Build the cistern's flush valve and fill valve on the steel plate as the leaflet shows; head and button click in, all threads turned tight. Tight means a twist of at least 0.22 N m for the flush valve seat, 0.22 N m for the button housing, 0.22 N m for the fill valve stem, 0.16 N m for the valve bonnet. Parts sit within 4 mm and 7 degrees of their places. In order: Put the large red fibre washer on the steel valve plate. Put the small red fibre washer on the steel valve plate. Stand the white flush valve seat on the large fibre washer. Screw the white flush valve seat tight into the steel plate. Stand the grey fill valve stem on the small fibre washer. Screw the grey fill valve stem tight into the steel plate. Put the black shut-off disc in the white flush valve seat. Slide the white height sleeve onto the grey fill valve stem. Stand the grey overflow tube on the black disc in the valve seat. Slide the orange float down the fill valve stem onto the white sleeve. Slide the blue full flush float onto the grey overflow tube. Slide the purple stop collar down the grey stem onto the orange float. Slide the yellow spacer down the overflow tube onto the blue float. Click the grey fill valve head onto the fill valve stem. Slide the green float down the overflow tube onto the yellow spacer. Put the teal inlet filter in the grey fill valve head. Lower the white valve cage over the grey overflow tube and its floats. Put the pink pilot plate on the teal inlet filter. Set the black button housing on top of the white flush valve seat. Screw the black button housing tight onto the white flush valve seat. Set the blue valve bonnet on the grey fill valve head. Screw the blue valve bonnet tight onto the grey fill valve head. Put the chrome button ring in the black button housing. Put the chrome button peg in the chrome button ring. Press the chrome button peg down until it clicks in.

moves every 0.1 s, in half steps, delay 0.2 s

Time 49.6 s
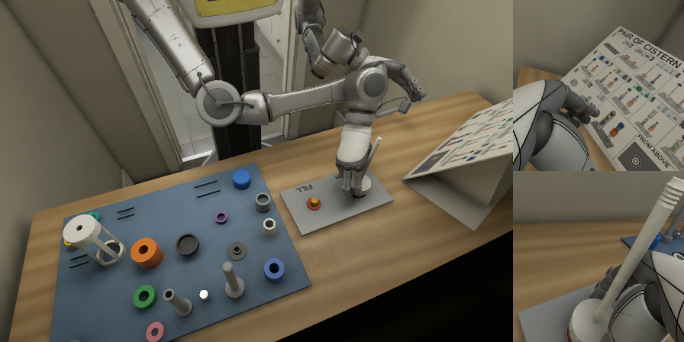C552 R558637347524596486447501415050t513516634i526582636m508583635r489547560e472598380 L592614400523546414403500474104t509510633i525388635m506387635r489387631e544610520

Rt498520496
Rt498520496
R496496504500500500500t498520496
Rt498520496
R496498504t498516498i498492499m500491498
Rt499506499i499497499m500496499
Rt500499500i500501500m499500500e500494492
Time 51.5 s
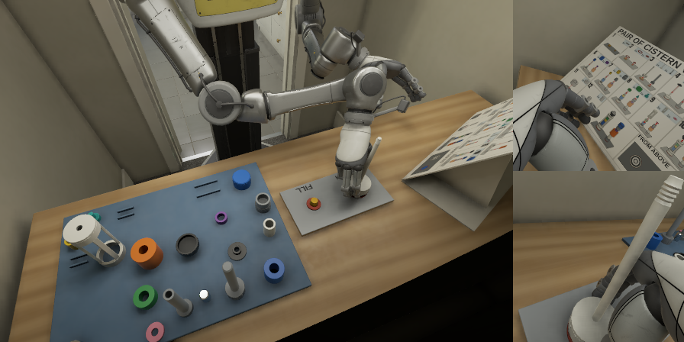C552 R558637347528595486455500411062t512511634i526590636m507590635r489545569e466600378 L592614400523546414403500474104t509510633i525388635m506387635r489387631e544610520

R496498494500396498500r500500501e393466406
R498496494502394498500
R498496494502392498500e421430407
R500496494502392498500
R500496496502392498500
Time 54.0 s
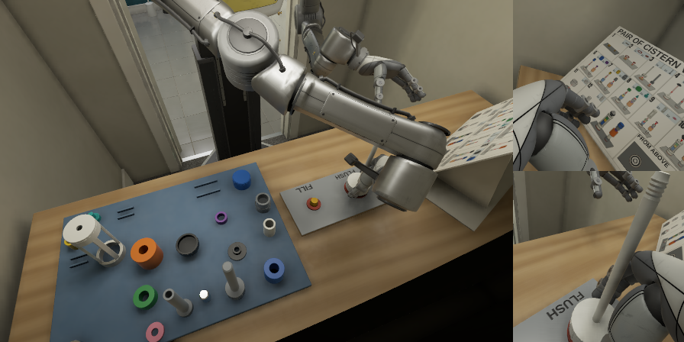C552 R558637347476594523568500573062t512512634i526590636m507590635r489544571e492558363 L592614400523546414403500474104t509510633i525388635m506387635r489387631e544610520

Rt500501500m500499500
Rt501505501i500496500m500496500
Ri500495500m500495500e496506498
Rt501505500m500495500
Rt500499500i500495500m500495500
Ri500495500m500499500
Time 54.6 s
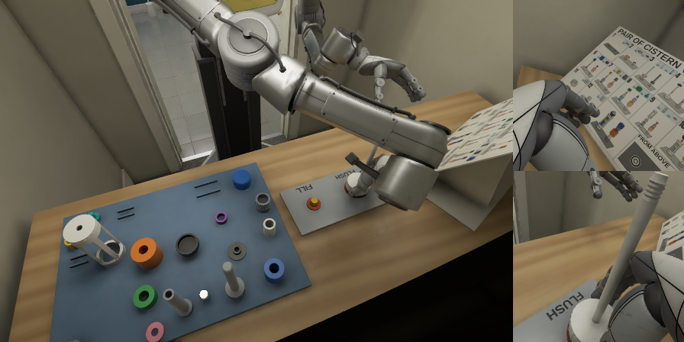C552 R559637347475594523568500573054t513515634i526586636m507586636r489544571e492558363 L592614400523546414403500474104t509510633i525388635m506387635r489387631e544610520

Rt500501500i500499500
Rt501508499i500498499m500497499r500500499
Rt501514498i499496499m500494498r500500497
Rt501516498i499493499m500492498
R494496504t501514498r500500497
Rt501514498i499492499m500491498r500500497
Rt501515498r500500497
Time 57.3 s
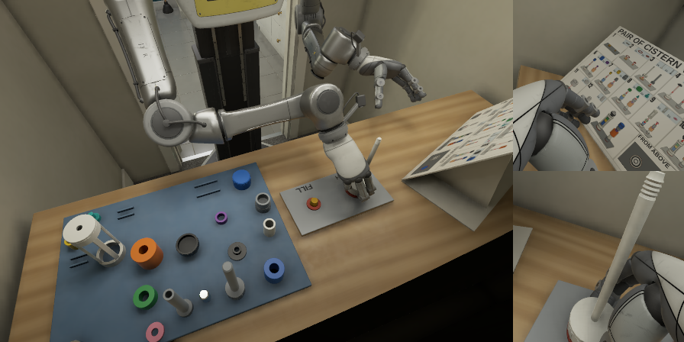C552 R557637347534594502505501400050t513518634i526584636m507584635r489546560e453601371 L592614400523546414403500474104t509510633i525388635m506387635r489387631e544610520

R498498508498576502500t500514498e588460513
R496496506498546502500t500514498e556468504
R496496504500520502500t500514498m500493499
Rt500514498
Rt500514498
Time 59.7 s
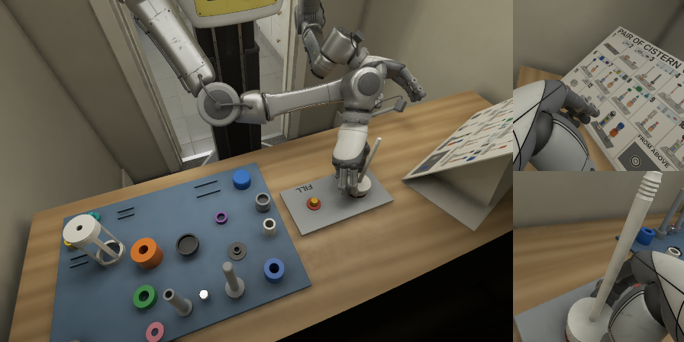C552 R557637348527594481443500418055t513515634i526586636m507586635r489546560e471600383 L592614400523546414403500474104t509510633i525388635m506387635r489387631e544610520

Rr500498507
R498498500500484500500r500499506e483492469
R498498498500460500500e456484436
R496498494500432500500i500499500r500500502
R496498494500410500500
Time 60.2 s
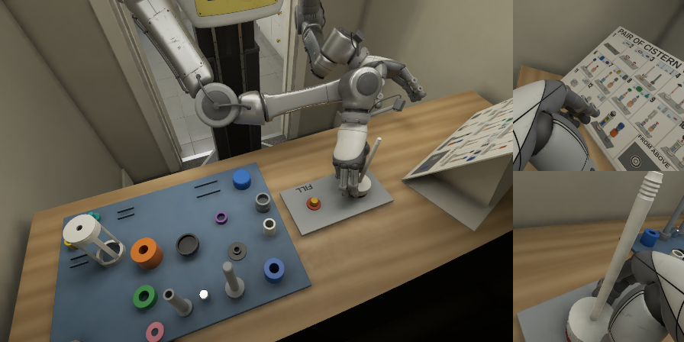C552 R557637348529594484453500412061t512512634i525590636m507589635r489543570e467599377 L592614400523546414403500474104t509510633i525388635m506387635r489387631e544610520

R496498494500398500500e395472408
R496498496502394500500
R498498496502392500500e411436407
R500496496502392498500
R500494496502392498500e457396414
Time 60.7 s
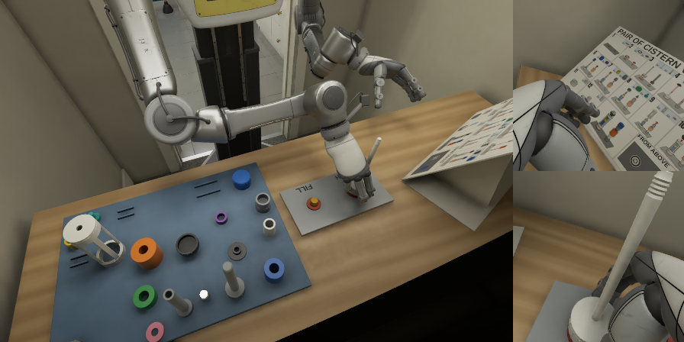C552 R558637347529595511536500407061t512512634i525589636m507589635r489543571e445590355 L592614400523546414403500474104t509510633i525388635m506387635r489387631e544610520

R500496496504392498500
R500494496504404498500
R502494496504422496500e554352444
R502492496502438498500
R500492492500452498500e581380485
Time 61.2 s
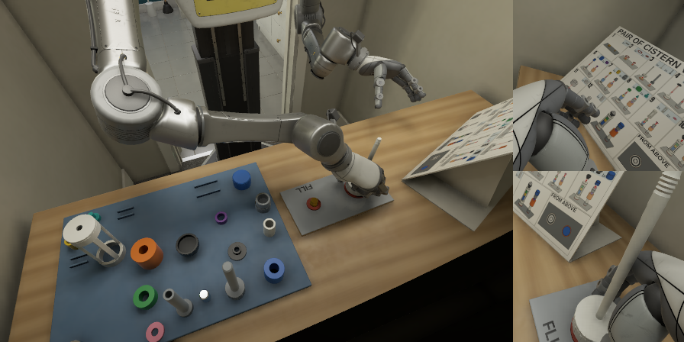C552 R557638348512595530592501461061t512512634i525589636m507590635r489543571e442567339 L592614400523546414403500474104t509510633i525388635m506387635r489387631e544610520

R502492492500460500500e550448504
R502496500500456500500
R502494506500446500500
R502496504500432502500
R504496502500422502500
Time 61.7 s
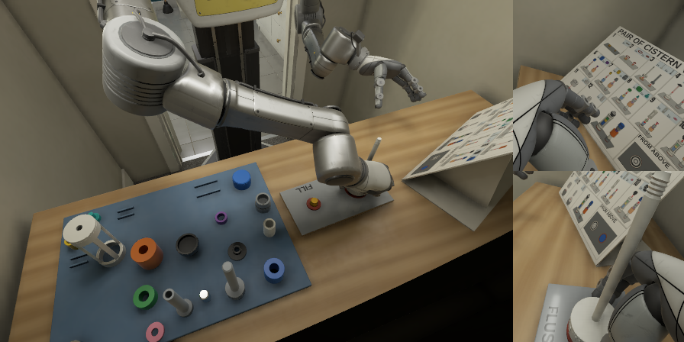C552 R558637346498595532600500509061t512512634i525589636m507590635r489543571e457551337 L592614400523546414403500474104t509510633i525388635m506387635r489387631e543609520

R504498506502424500500
R502498506502436500500
R498498506500460502500
R496496504500482502500
hold
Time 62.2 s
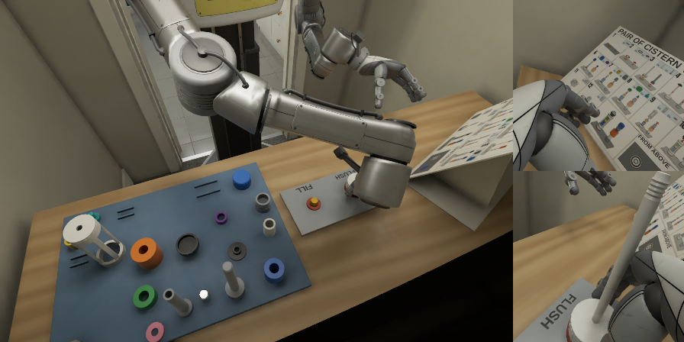C552 R559637347482594527581498559061t512512634i525589636m507590635r489543571e474559348 L592614400523546414403500474104t509510633i525388635m506387635r489387631e543609520

hold
R496500500498500502500
hold
Rt500503500i500497500m500497500
Rt501505500i500495500m500495500
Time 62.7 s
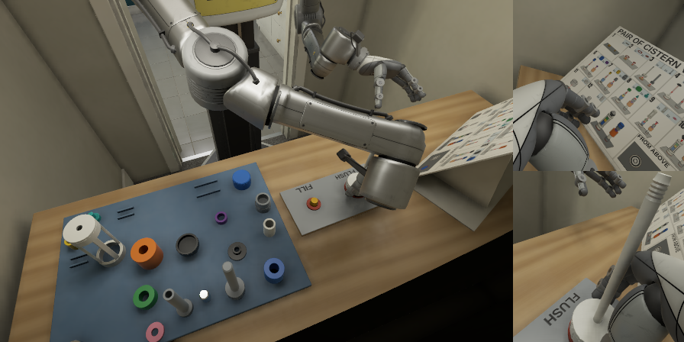C552 R558637347480594526578499562061t512512634i525589636m507590635r489543571e479559351 L592614400523546414403500474104t509510633i525388635m506387635r489387631e543609520

R496496502m500495500
Rt501504500i500495500m500495500
Rt500499500i500495500m499500500
Rt500503500i500498500m500498500
Rt500509499i500497499m500496499r500501498
Rt501516498i499495499m500493498r500500497
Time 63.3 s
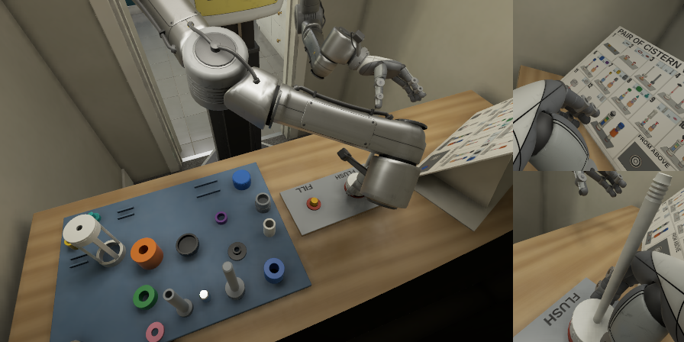C552 R558637347479594526578500562053t513515634i526584636m507585636r489543571e479558351 L592614400523546414403500474104t509510633i525388635m506387635r489387631e543609520

Rt501515498i499494499r500500497
Rt501515498i499492499m500492498r500500497
R498498502500510500500t501514498r500500497
R496498500500532500500t501514498r500500497e445494462
R494498498500556500500t501515498r500501497
R492498498498576500500t501515498r500501497
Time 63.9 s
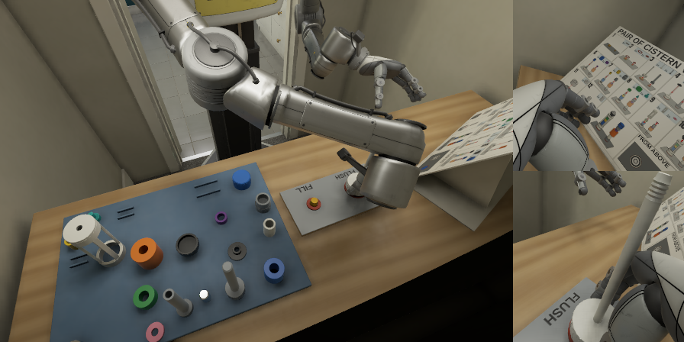C552 R558637347480594526579500561051t513517634i525583635m507584635r489544566e477559351 L592614400523546414403500474104t509510633i525388635m506387635r489387631e543609520

R490498498500582498500t501515498r500501497e410454445
R492498500500572496500t501515498
R492498498500558496500t501515498r500501498
R494498498500546498500t500514498e497440484
R494498502502536498500t500514498r500502499
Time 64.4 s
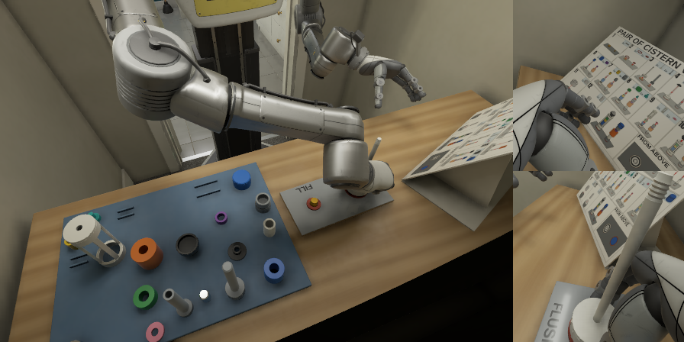C552 R558637347499595533600501501050t513517634i526584635m507585635r489545562e457545336 L592614400523546414403500474104t509510633i525388635m506387635r489387631e544610520

R492498508502540498500t501515498e432578497
R492500506500554498500t501515498e407638517
R490500506498578500500t500514498e414670543
R490500506498598500500t500513498i499491499m500491498e445668568
R492498506498610498500t500512498m499490498e483648581
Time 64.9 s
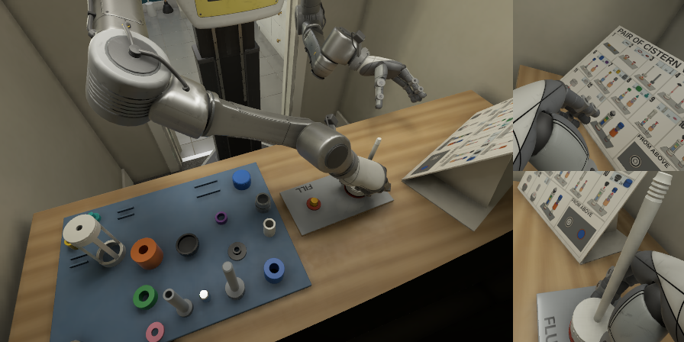C552 R558637347510594532594501467050t513518634i526584635m507585635r489547560e447555335 L592614399523546414403500474104t509510633i525388635m506387635r489387631e544610520

R494498506498612498500t500512498m499489498e523620585
R494498506498612498500t500512498
R494498506498612500500t500512498e581574591
R494498508498612502500t500513498
R496498510498608502500t500514498m500491498e611524584
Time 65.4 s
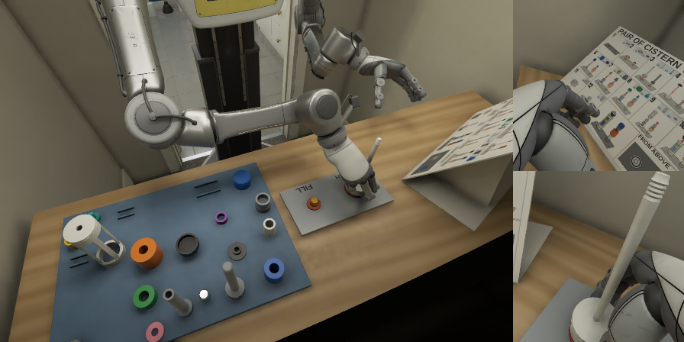C552 R558637347532594511532500405051t513518634i526585636m507585635r489547560e445589354 L592614400523546414403500474104t509510633i525388635m506387635r489387631e544610520

R496498510500594502500t500515498i499492499e604490552
R496498508500574504500t500514498e587468523
R494496506498544504500t500514498e554474510
Rt500514498
R492496504500504502500t500514498
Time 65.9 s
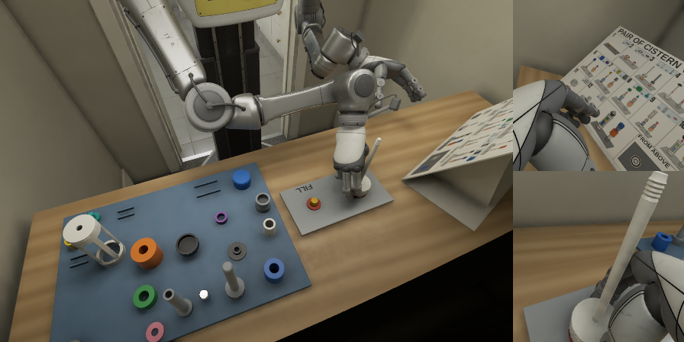C552 R558637347530594484450501414051t513517634i526584636m508585635r489547560e468593370 L592614400523546414403500474104t509510633i525388635m506387635r489387631e543610520

Rt500514498
Rt500515498
R494496504t500515498e503518524
Rt500515498e502534546
Rt500515498e504540558
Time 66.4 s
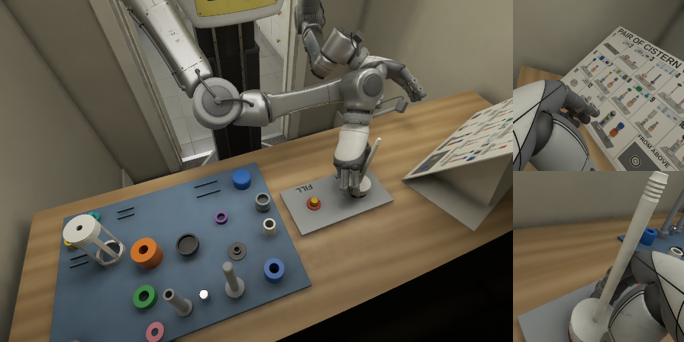C552 R558637347528594481443500418051t513517634i526584636m508584635r489547560e471593372 L592614400523546414403500474104t509510633i525388635m506387635r489387631e543610520

Rt500515498e506536560
Rt500515498e506526546
Rt500515498
R494498504t500514498
Rt500514498
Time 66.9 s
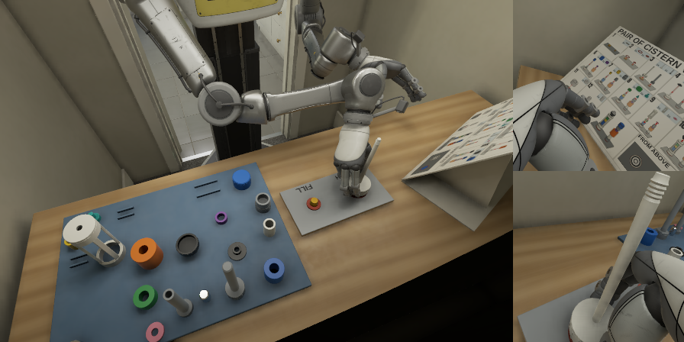C552 R558637347528594481443500418051t513517634i526584636m508585635r489547560e472600383 L592614400523546414403500474104t509510633i525388635m506387635r489387631e543610520

Rt501515498
Rt500512498i499493499m499493499
Rt500505500i500497500m500497500
Rt500499500i500501500m501500500e500496492
Rm500501500
Rt500499500
Ri500501500m499501500
Rt500498500i500502500m500502500
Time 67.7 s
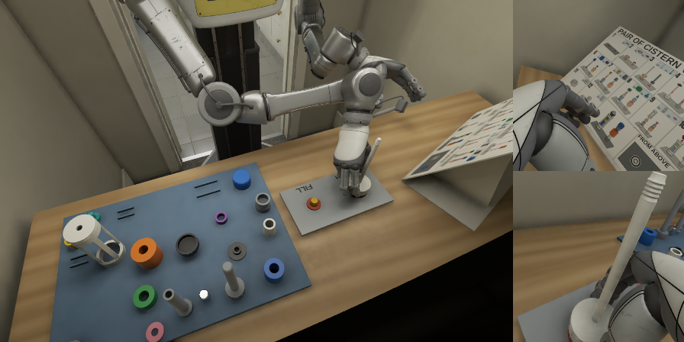C552 R558637347528594481443500418054t513516634i526585636m508586636r489547560e471600382 L592614400523546414403500474104t509510633i525388635m506387635r489387631e543610520

Rt499496500i499505500m500504500r500499502
Rr500497506
Rt500498500i499502500r500497507
R498498502500498500500m499500500r500498507
R496498500500480500500r500499505e475490461
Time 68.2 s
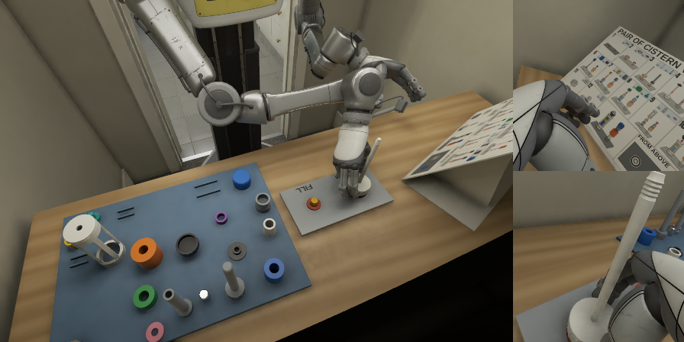C552 R557637348527594481443500418062t512512634i526590636m507590636r489545564e471600382 L592614400523546414403500474104t509510633i525388635m506387635r489387631e544610520

R494498498500456500500e447486432
R492498494500428500500r500500502
R494498494502406500500
R496498496502394500500e393466406
R498496496502392498500
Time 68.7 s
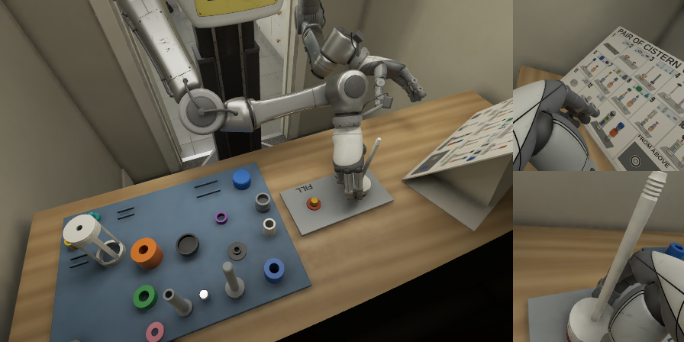C552 R557637347531595491476499403062t512512634i525590636m506590636r489543571e462598372 L592614400523546414403500474104t509510633i525388635m506387635r489387631e544610520

R498496496502392498500e417428407
R500496496502392498500
R500494496502392498500e467390415
R502494496504394498500
R502492496504408498500
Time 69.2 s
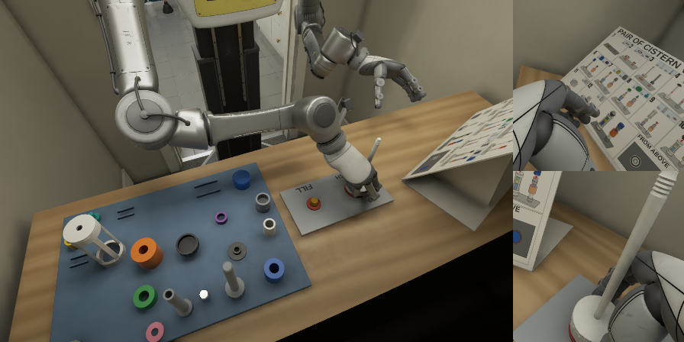C552 R557638348522595523572500430062t512512634i525590636m506590636r489543571e440578345 L592614400523546414403500474104t509510633i525388635m506387635r489387631e544610520

R502492496504426496500e564348450
R502492498502444498500e587346471
R500492494500460498500e588368491
R500494494498470500500e562426504
R500494498498470500500
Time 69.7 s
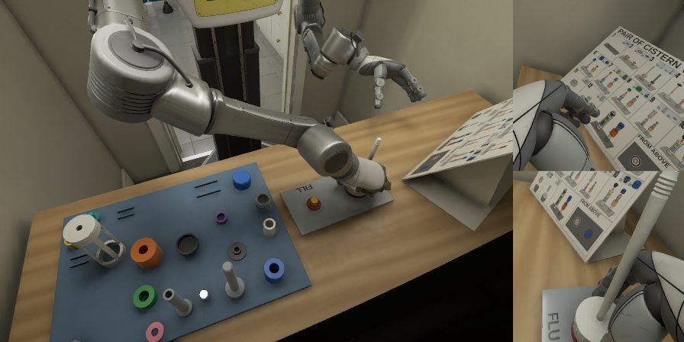C552 R558638347505594533599500485062t512512634i525590636m506590636r489543571e455543335 L592614400523546414403500474104t509510633i525388635m506387635r489387631e543609520

R500496504500458502500
R500496502502444502500
R502498502502428502500
R504498504500420500500
R504498508500426500500
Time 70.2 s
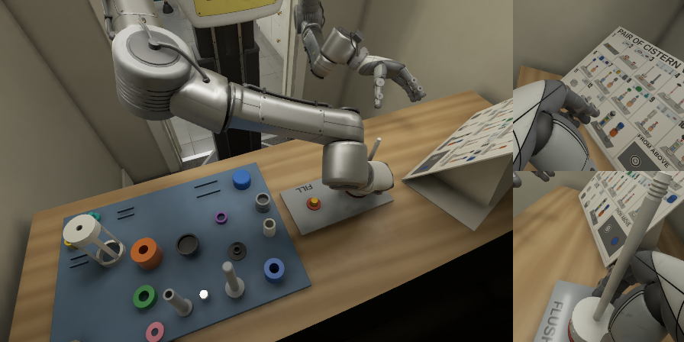C552 R558637346491595531597500526062t512512634i525590636m506590636r489543571e461555340 L592614400523546414403500474104t509510633i525388635m506387635r489387631e543609520

R502496508502444502500
R498496504500468502500
R494498502
hold
hold
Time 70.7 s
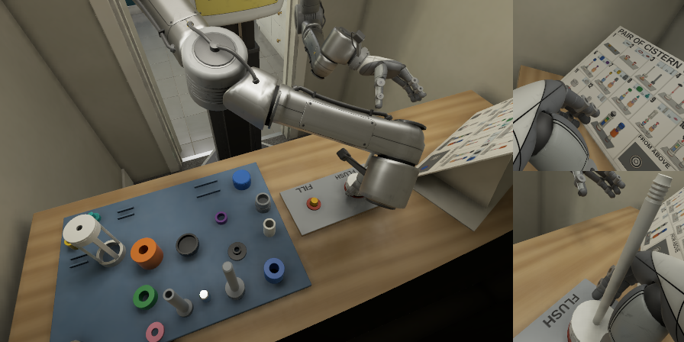C552 R558637347480594526578499563062t512512634i525590636m506590636r489543571e478558351 L592614400523546414403500474104t509510633i525388635m506387635r489387631e543609520

hold
hold
hold
Re498518506
Re496534510
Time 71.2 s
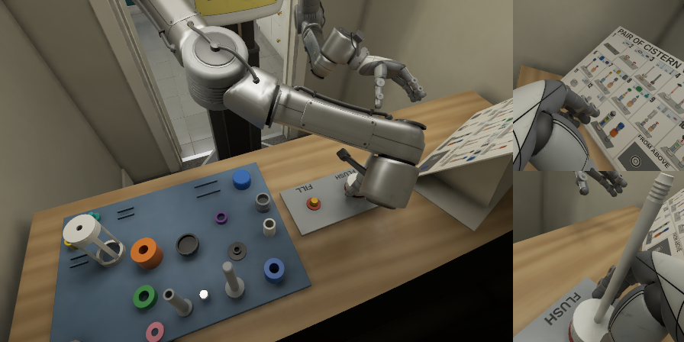C552 R558637347480594526578500563062t512512634i525590636m506590636r489543571e478558351 L592614400523546414403500474104t509510633i525388635m506387635r489387631e543609520

Re495540516
Re499532516
hold
R498498504500500500500
hold
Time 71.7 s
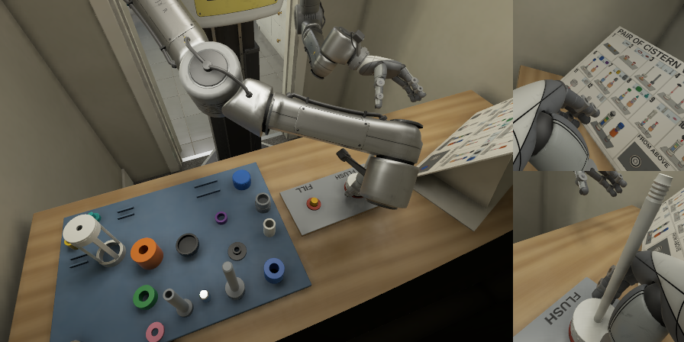C552 R558637347480594526578500562062t512512634i525590636m506590636r489543571e477566354 L592614400523546414403500474104t509510633i525388635m506387635r489387631e543610520

hold
Ri500501500m500499500
Rt501504500i500497500m500496500
Rt501505500i500496500m500495500
Rm500494500
Rt501504500i500495500m500498500
Rt500499500i500495500m500500499
Ri500495500
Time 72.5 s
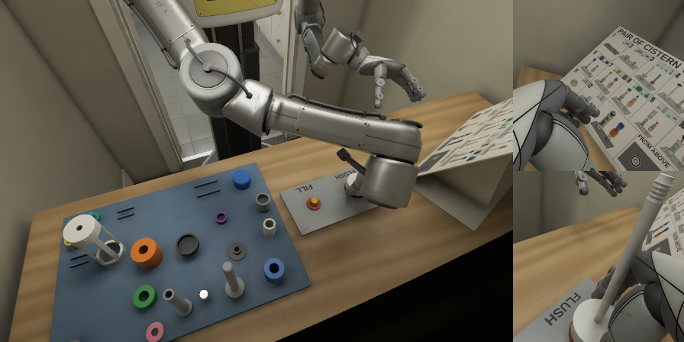C552 R558637347479594526578500562054t513515634i525586636m506586636r489543571e477566354 L592614400523546414403500474104t509510633i525388635m506387635r489387631e543610520

Rt500504499i500499499m500496499
Rt501510499i500496499m500494499r500500498
Rt501515498i500493499m500492499r500500497
Rt501514498m500492498r500500497
Rt501514498i499492499m500491498r500500497
Rt501514498r500500497
R496498500500514500500t501514498r500500497
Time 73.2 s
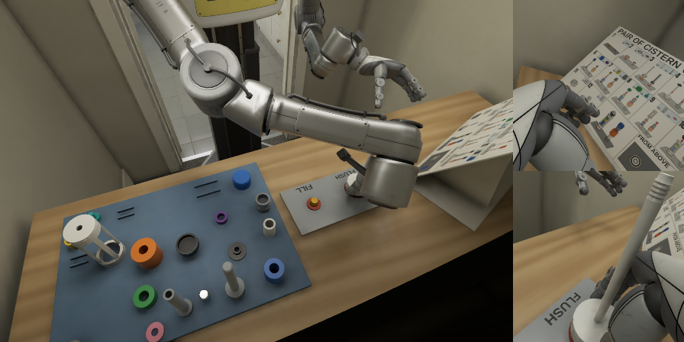C552 R558637347479594526578500562051t513517634i526583635m506585635r489543568e477566354 L592614400523546414403500474104t509510633i525388635m506387635r489387631e543610520

R496498498500536500500t501514498r500500497
R492498498500560500500t501514498r500501497
R490498498498576500500t501514498r500501497
R490498498500582498500t500514498e385546480
R490498500500580498500t500513498r500501498e400548496
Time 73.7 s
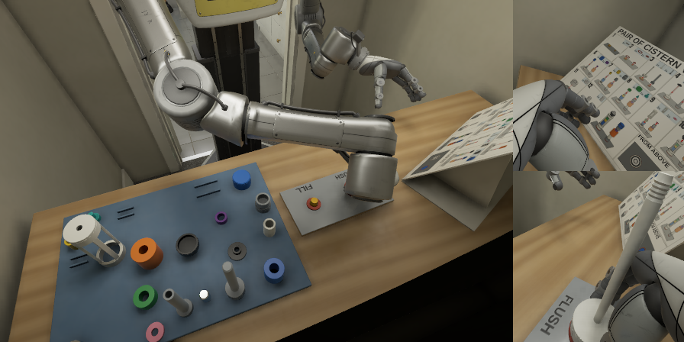C552 R558637347489594531595501530051t513517634i526584635m507585635r489544563e459572347 L592614400523546414403500474104t509510633i525388635m506387635r489387631e543610520

R490498502500578498500t500513498
R490498502500576498500t500513498r500501499
R490500504500582498500t500513498r500502499
R490500504500592498500t500513498i499491499
R490498506498600498500t500513498
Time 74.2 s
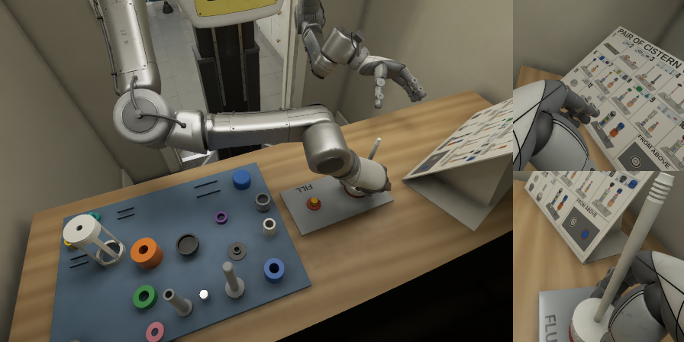C552 R558637347512594531593501462051t513518634i526584635m507585635r489546561e440587352 L592614400523546414403500474104t509510633i525388635m506387635r489387631e544610520

R490498506498602500500t500512499m500490498
R492498506498604500500t500512499
R492498508498604500500t500512499
R492498510500604502500t500513498e579520573
R494500510500604502500t500513498e583482519
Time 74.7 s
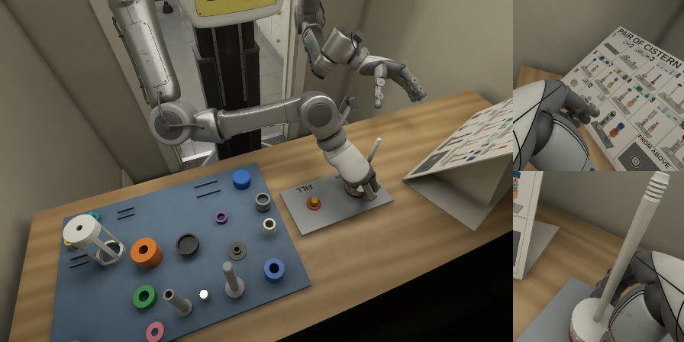C552 R558637347532594510529500404051t513518634i526584636m507585635r489547560e448609380 L592614400523546414403500474104t509510633i525388635m506387635r489387631e543610520

R496498508498594502500t500512498e580460489
R496498508498578502500t500512498e575456485
R494498506498550502500t500512498e554466488
R494496506498524504500t501513498
R494496504t501513498
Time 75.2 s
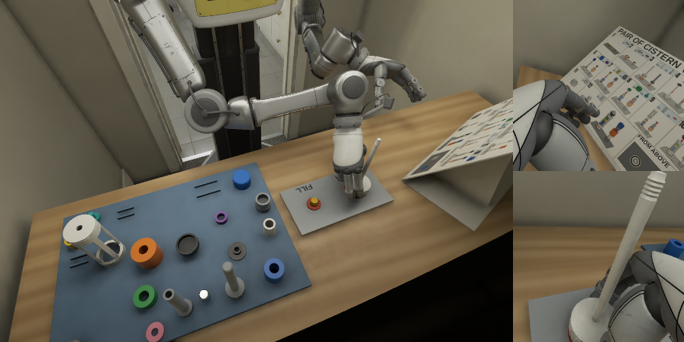C552 R558637347532594487461500408050t513518634i527584636m507584635r489547560e463604381 L592614400523546414403500474104t509510633i525388635m506387635r489387631e543610520

Rt501513498
Rt501513498m499492498
R494498504500500500500t500506499i499496499m500496499
Rt500500501i500501500m501500500e498494488
Rt500499500m500501500
hold
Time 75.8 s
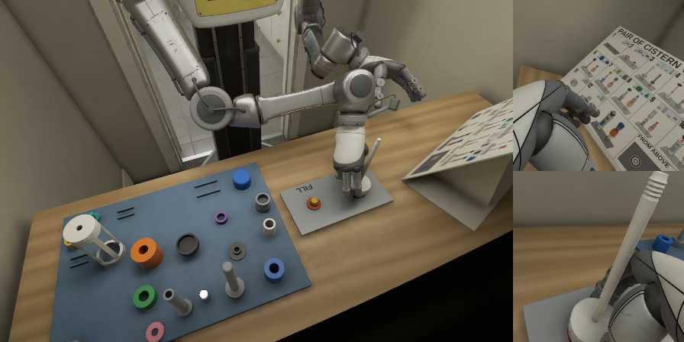C552 R558638347530594485456500410051t513517634i527584636m507584635r489547560e467601381 L592614400523546414403500474104t509510633i525388635m506387635r489387631e543610520

Rt500499500i500501500m500501500
Rt500498500m500502500
Rt499496500i500505500m500505500r500499501
Ri499504500r500498505
Rr500497507
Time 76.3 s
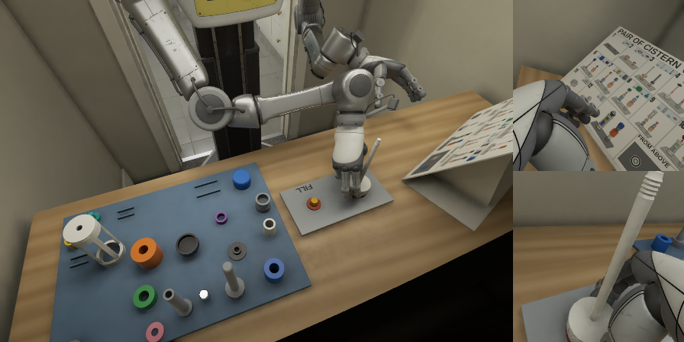C552 R557637348530594485456500410057t513514634i527588636m507587635r489547560e466601380 L592614400523546414403500474104t509510633i525388635m506387635r489387631e543610520

Ri499500500r500497507
R498498500500484500500r500499506e481496477
R496498498500456500500
R494498494500426500500
R494498494502404500500r500500501
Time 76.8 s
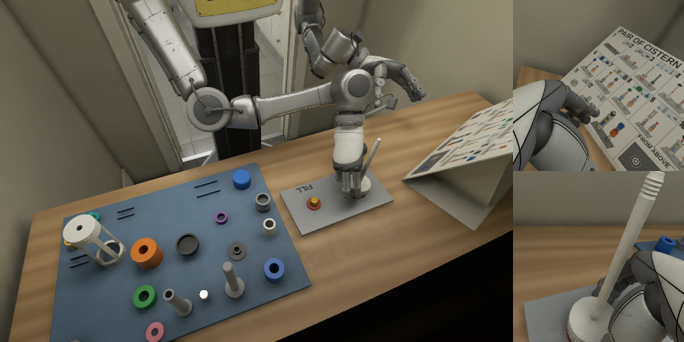C552 R557637348531594489468499405062t512512634i526590636m507590635r489544570e462600375 L592614400523546414403500474104t509510633i525388635m506387635r489387631e544610520

R496498494502390500500e398456404
R500496494502384498500
R500496496502384498500e430410399
R500496498502384498500
R500494496504394498500
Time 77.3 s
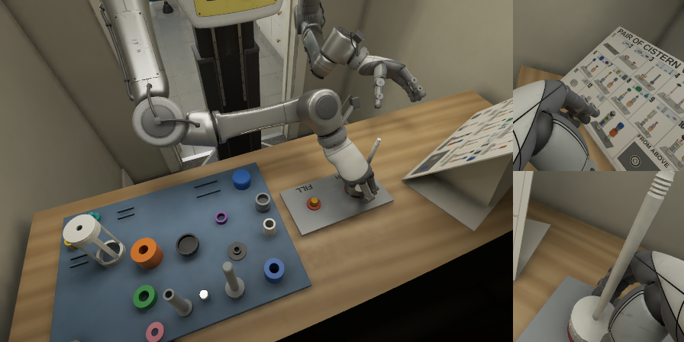C552 R557638347528595515548500412062t512512634i526590636m507590635r489544571e444593358 L592614400523546414403500474104t509510633i525388635m506387635r489387631e544610520

R502494496504408496500e531354423
R502492496504422496500
R500492492502436498500e571368465
R502492492500446500500e562432492
R504494498500446500500e548496512
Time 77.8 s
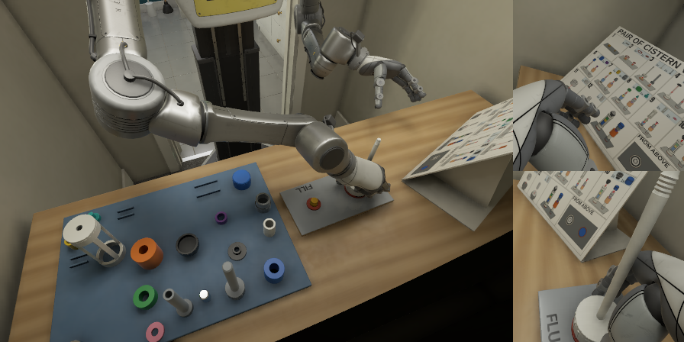C552 R557638347506594532598500482062t512512634i526590636m507590635r489544571e449554336 L592614400523546414403500474104t509510633i525388635m506387635r489387631e543610520

R504494504500438500500
R502496504500422502500
R504494506502416502500
R504496508504424500500
R502496508502442500500
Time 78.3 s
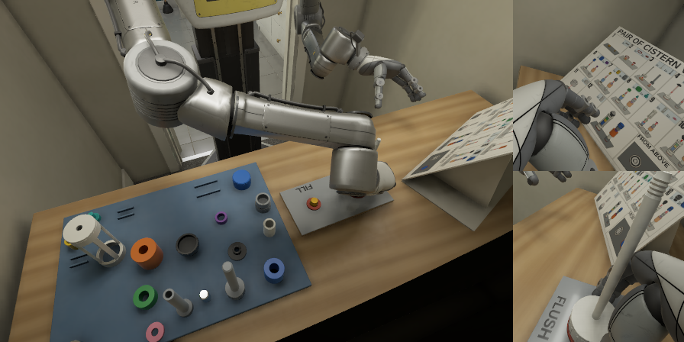C552 R558638346487595530592500540062t512512634i526590636m507590635r489544571e465559343 L592614400523546414403500474104t509510633i525388635m506387635r489387631e543610520

R498498506500468502500
hold
R494498502
hold
hold
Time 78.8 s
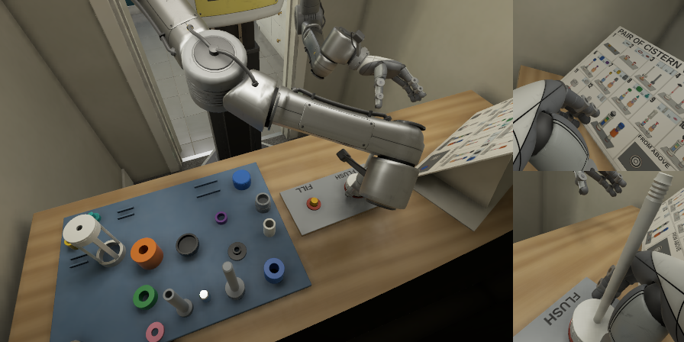C552 R558637347480594526578500562062t512512634i526590636m507590635r489544571e478560351 L592614400523546414403500474104t509510633i525388635m506387635r489387631e543610520

hold
Re502514508
Re497528514
Re497534516
Re501534518
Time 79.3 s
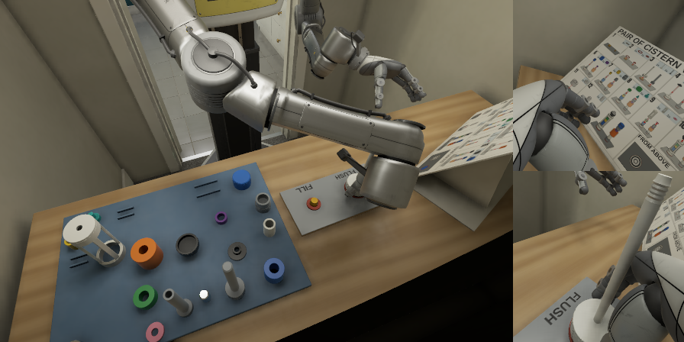C552 R558637347479594526578500562062t512512634i526590636m507590635r489544571e477562352 L592614400523546414403500474104t509510633i525388635m506387635r489387631e543610520

hold
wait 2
Rt500501500
Rt501504500i500496500m499496500
Rt501505500i500495500m499495500
Rm500495500
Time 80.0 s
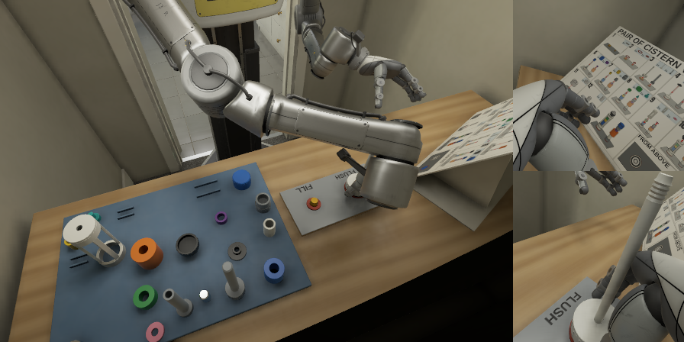C552 R558637347479594526578500562062t512512634i526590636m507590635r489544571e477567354 L592614400523546414403500474104t509510633i525388635m506387635r489387631e543610520

Rt501504500i500495500m500499500
Rt500499500i500495500
Rt500501500i500499500m500499500
Rt500507499i500497499m500496499r500500499
Rt501513499i499494499m500493499r500500497
Rt501514498i499492499m500492498
Rt501514498i499491499m500491498r500500497
Rt501514498r500500497
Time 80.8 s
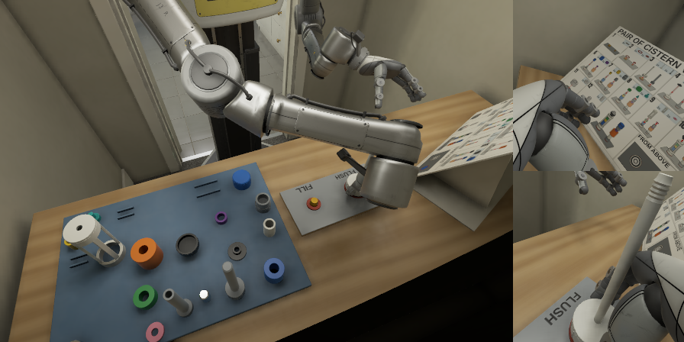C552 R558637347479594526578500562051t513517634i526584635m507586635r489544569e477567354 L592614400523546414403500474104t509510633i525388635m506387635r489387631e543610520

Rt500514498r500500497
R496498500500518500500t500514498r500500497
R494498500500544500500t500514498r500501497e421542475
R492498498498568498500t500514498r500501497
R488500498498586498500t500514498r500501497
